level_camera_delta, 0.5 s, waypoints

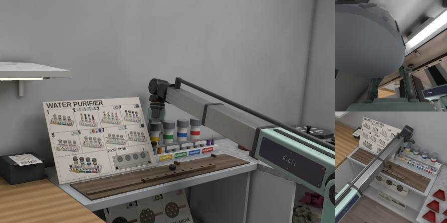R -32 404 1595, -3 96 -27, 99 0 -11, 34. Base. Camera 495, 1 17 99, 100 -6 0

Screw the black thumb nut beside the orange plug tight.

R501500499500516500466 B500500500
